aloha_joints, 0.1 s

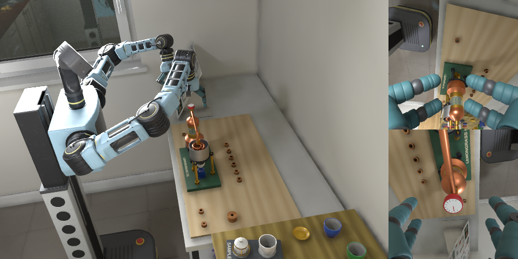R joints 108 -1 -81 61 -76 96 72, 489 87 300, 4 17 -98, -99 13 -2, 100, tips 19 -58 131, 19 58 131, -19 58 131, -19 -58 131. L joints 128 76 -110 105 -61 91 41, 432 305 260, 6 -34 -94, 98 17 0, 28, tips 19 22 109, 19 -22 109, -19 -22 109, -19 22 109. Torso joints 650. Base. Camera 368 -1271 1110, 7 82 -57, 99 -14 -8
[2.237, 1.333, -1.916, 1.838, -1.070, 1.595, 0.721, 0.25, 0.019, 0.022, 0.109, 0.019, -0.022, 0.109, -0.019, -0.022, 0.109, -0.019, 0.022, 0.109, 1.887, -0.016, -1.407, 1.058, -1.326, 1.681, 1.264, 0.90, 0.019, -0.058, 0.131, 0.019, 0.058, 0.131, -0.019, 0.058, 0.131, -0.019, -0.058, 0.131, 0.650, 0.000, 0.000, 0.000]

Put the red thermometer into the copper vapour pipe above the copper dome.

[2.237, 1.331, -1.916, 1.839, -1.070, 1.595, 0.723, 0.25, 0.019, 0.022, 0.109, 0.019, -0.023, 0.109, -0.019, -0.023, 0.109, -0.019, 0.023, 0.109, 1.872, 0.174, -1.385, 1.274, -1.309, 1.685, 1.296, 0.89, 0.019, -0.058, 0.131, 0.019, 0.057, 0.131, -0.019, 0.058, 0.131, -0.019, -0.058, 0.131, 0.650, 0.000, 0.000, 0.000]
